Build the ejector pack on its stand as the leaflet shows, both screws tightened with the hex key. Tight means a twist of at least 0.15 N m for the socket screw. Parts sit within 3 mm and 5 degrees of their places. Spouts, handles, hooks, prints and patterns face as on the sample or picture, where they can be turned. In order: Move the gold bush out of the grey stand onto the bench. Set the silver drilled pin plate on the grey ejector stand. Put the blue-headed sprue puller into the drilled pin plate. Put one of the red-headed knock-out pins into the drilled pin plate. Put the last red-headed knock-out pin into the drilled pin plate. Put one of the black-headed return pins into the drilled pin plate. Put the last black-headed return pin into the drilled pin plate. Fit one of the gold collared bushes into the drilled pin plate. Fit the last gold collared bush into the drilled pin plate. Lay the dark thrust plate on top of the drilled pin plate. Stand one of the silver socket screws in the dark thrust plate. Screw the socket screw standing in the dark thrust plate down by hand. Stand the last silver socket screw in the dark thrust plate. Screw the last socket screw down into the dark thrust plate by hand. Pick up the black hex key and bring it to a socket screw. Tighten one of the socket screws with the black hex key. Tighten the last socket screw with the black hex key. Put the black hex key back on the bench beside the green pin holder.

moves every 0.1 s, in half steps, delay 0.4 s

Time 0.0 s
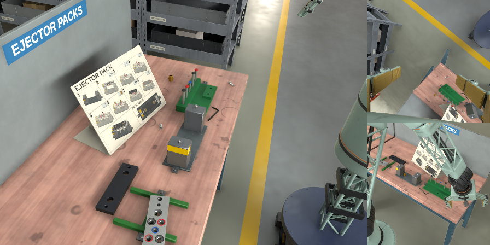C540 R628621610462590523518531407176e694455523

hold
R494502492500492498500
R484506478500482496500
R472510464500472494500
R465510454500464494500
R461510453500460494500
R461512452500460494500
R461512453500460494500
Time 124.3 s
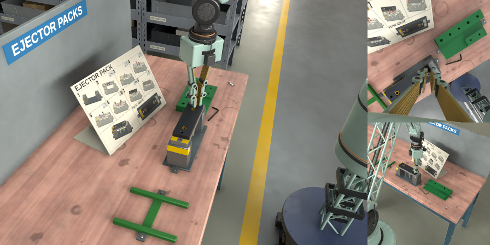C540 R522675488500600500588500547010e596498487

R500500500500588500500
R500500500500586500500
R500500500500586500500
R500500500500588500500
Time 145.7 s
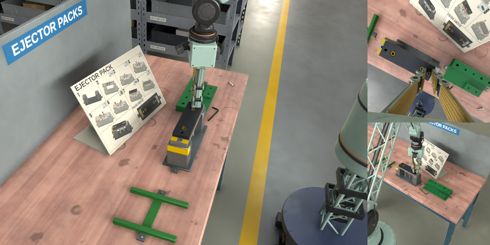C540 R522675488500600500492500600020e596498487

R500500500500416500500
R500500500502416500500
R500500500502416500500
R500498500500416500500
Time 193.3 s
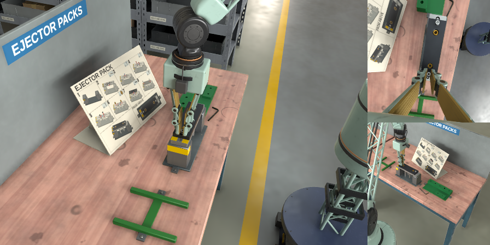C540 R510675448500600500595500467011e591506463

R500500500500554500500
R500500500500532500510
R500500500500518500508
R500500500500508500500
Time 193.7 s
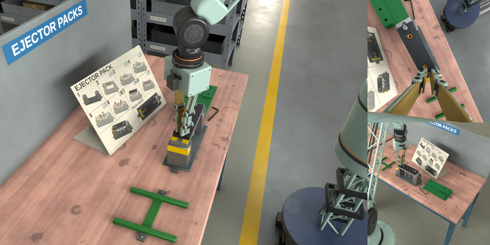C540 R510675448500600500558500418011e591506463

hold
R500500500
hold
hold
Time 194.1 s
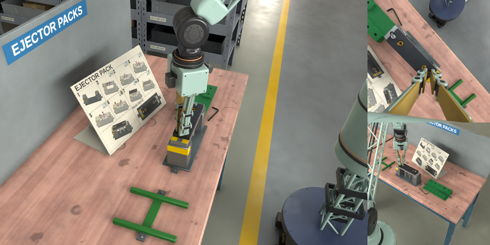C540 R510675448500600500538500408014e591506463

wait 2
R500500500500466500500
R500500500500432500500
R500500500500416500500
R500500500500416500500
R500500500500416500500
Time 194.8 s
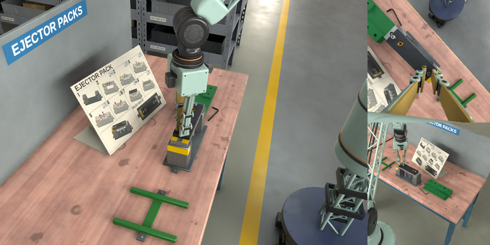C540 R510675448500600500538500408019e591506463

R500500500500416500500
R500500500500414500500
R500500500500414500500
R500500500500416500500
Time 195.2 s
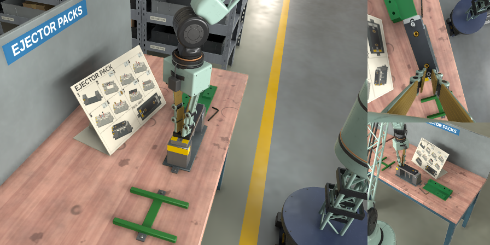C540 R510675448500600500575500434019e591506463

R500500500500416500500
R500500500500416500500
R500500500500416500500
R500500500500416500500
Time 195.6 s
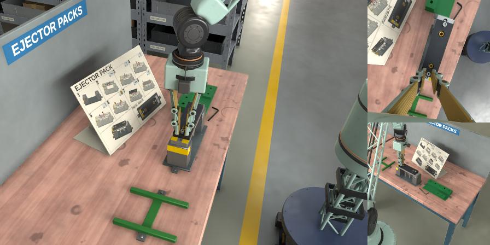C540 R510675448500600500600500496019e591506463

R500500500500416500500
R500500500502414500500
R500500500502414500500
R500500500500416500500
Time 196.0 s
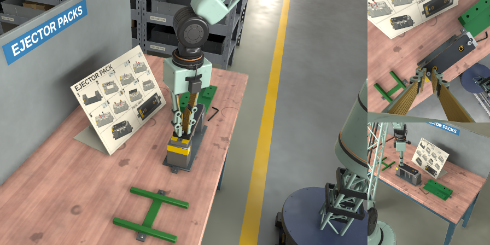C540 R510675448500600500584500554019e591506463

R500500500500416500500
R500498500500416500500
R500498500500416500500
R500500502500416500500
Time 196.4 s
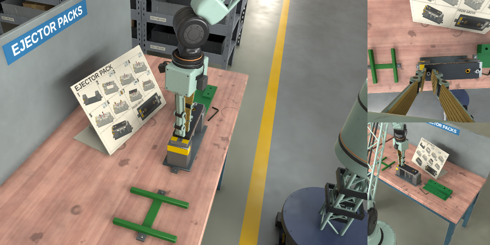C540 R510675448500600500538500592019e591506463

R500500500500416500500
R500500498500416500500
R500500500500416500500
R500500500500416500500
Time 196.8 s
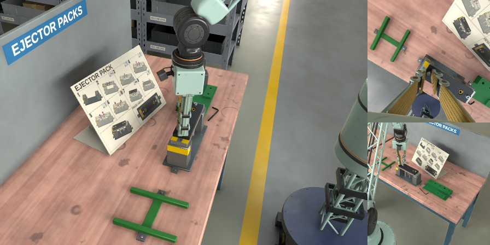C540 R510675448500600500479500598019e591506463

R500500500500416500500
R500500500500416500500
R500500500502416500500
R500500500502414500500
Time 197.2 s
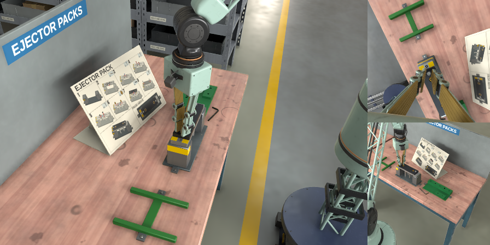C540 R510675448500600500432500574019e591506463

R500500500500414500500
R500500502500416500500
R500500500500434500500
R500500498500456500481
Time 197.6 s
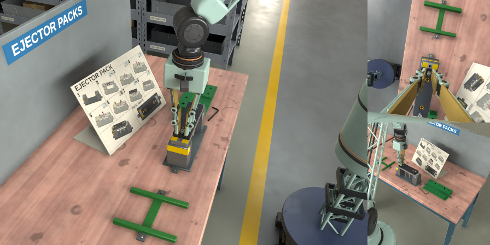C540 R510675448500600500401500515019e591506463

R500500500500476500500
R500500502500490500500
R500500500500522500500
R502498500500558500500
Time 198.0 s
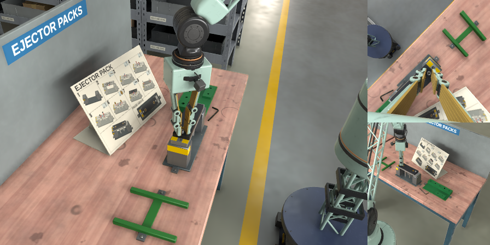C540 R510675448500600500409500459019e591506463

R502498500500580500500
R500498500500586500500
R500498500500586500500
R500498500500586500500
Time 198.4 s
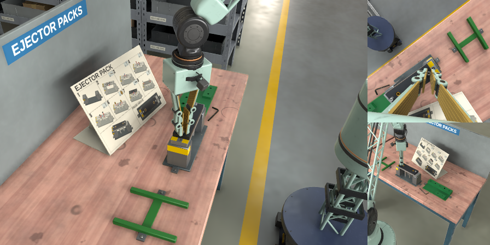C540 R510675448500600500413500450012e591506463

R500498500500584500500
R502498500500584500500
R500500500500584500500
R500500500500586500500
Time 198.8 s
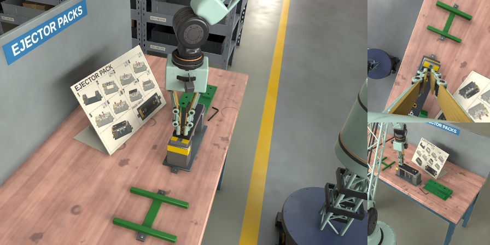C540 R510675448500600500401500511011e591506463

R500500500500586500500
R500500502500584500500
R500500500500584500500
R500500500500584500500
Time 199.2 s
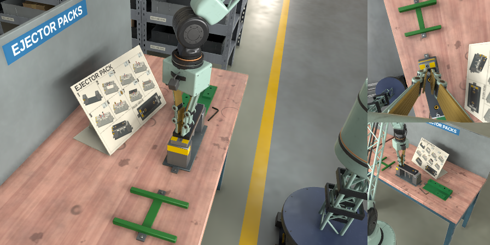C540 R510675448500600501424500565010e591506463

R502500500500586500500
R502500500500584500500
R500500500500584502500
R500500500500584500500
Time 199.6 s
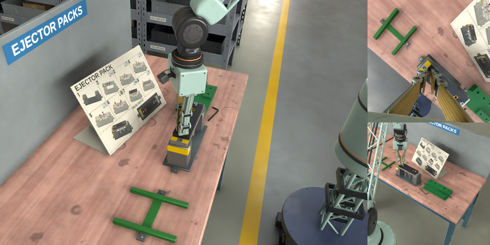C540 R510675448500600500475500597010e591506463

R500500502500586500500
R500500502500584500500
R502500500500584500500
R502500500500584500500
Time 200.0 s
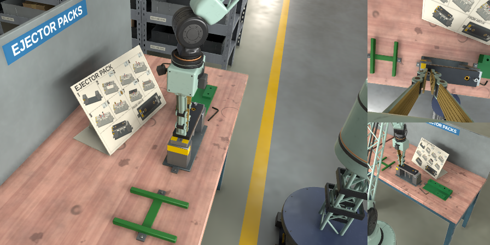C540 R510675448500600500535500594010e591506463

R502500500500586500500
R500500502500584500500
R502500502500584500500
R502500502500584500500
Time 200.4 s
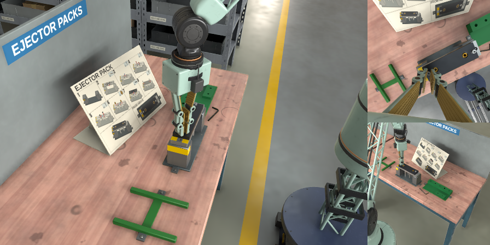C540 R510675448500600500582500557010e591506463

R502500500500586500500
R502500500500584500500
R502500500500584500500
R502500502500586500500
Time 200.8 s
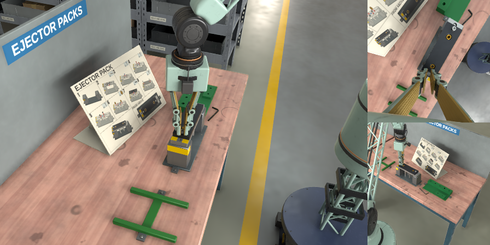C540 R510675448500600500600500500010e591506463

R502500502500586500500
R502500502500572500500
R502500500500548500510
R502500500500528500509
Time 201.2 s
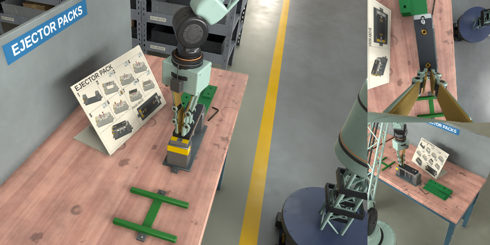C540 R510675448500600500582500443010e591506463

R502500500500514500500
R502500500500506500500
hold
hold
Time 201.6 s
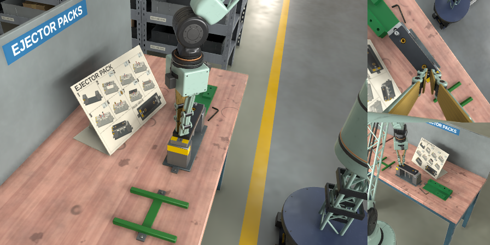C540 R510675448500600500547500412010e591506463

hold
hold
hold
hold
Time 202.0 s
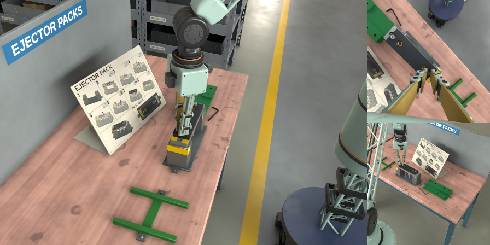C540 R510675448500600500538500407018e591506463

hold
hold
hold
R498500500
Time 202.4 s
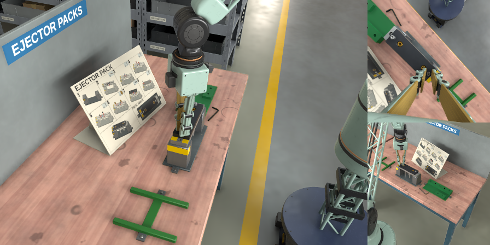C540 R510675448500600500538500407020e591506463

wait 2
R500498500
R500482500
R502462502498498500508
R508440514490488500500
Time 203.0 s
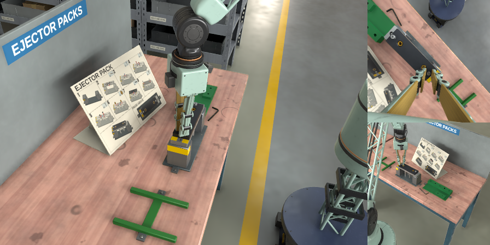C540 R510675448500600500538500408020e591506463

R514432530482478500500
R525442554474474500500
R537460572470474498500
R545484587466476498500
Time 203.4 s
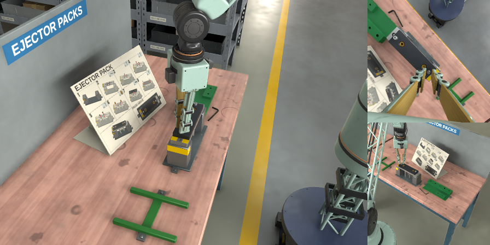C540 R510670448500600499539499408020e593504464

R547498593466476500500
R547512593466478504500
R545522591468482508500
R545530589468486512500
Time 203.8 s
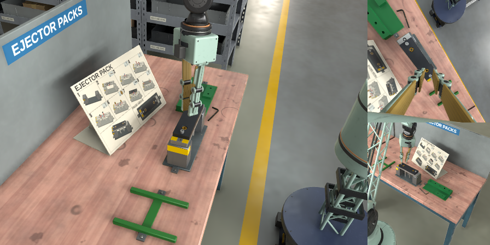C540 R515660457500599485553487416028e600495477

R545534587468486514500
R545538587470488518500
R543544585474492522500
R541550581478496526500
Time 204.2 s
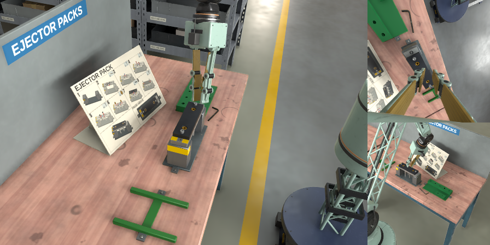C540 R525662478499592460567471432028e601494499

R539554577482498530500
R537560574484498532500
R537564570490500532500
R531572564494502532500
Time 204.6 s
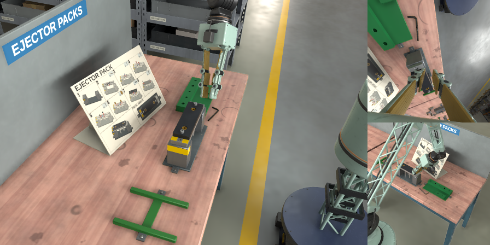C540 R534670496490581442576469443028e600499522

R527580552500502532500
R521580540504500530500
R512564524506498522500
R506540510506498514500
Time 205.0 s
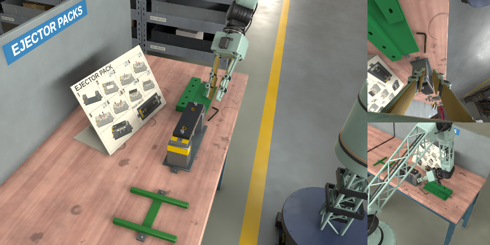C540 R541681509474571435582480446028e600510545

R502518504504500506500
hold
R500500500
hold
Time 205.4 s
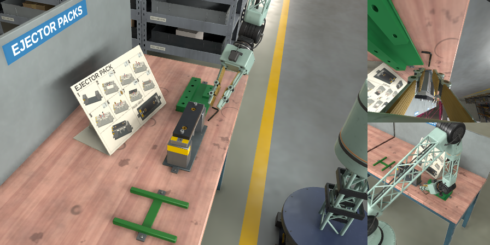C540 R545697518459564435584498446028e596525561

hold
hold
R500512500
R502524500
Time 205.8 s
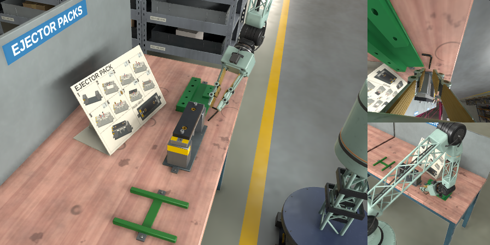C540 R545698518458564436584500446028e596528563

R502532502500498500500
R502530502
R500524502
R502518500
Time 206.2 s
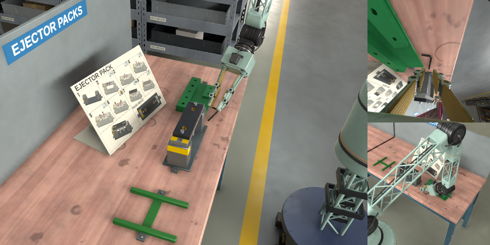C540 R546700518458564436584500446028e595528562

R502510500
R500504500
hold
R500504500502500498490
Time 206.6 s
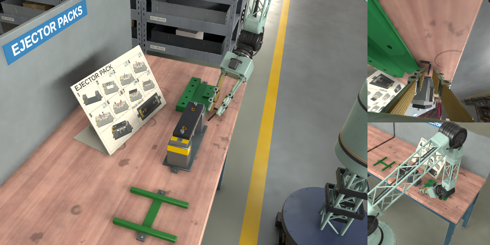C540 R546706518459564435585500447028e593534565

R500504500502500500490
R500504500500500500490
R500504500500500500490
R498502500502500500483
hold
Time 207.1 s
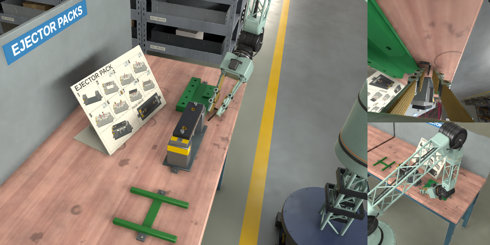C540 R546706518459564435585500447027e593534565

hold
hold
hold
hold
